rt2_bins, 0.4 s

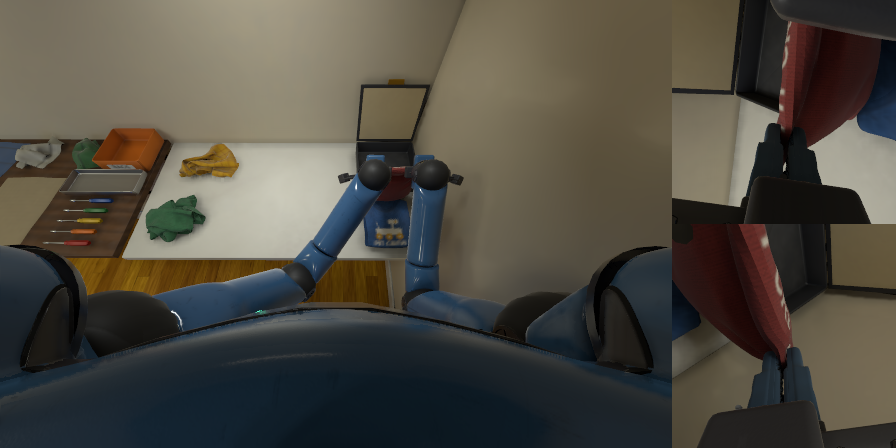R 585 -263 237, 68 -18 -71, 72 0 69, 7. L 584 -128 236, 68 -18 -71, -73 1 -69, 8. Base. Head 0 63. Camera 94 0 811, 45 0 -89, 0 -100 0

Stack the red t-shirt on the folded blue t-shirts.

0 116 128 115 128 130 128 244 116 129 115 128 130 128 236 128 128 128 128 128
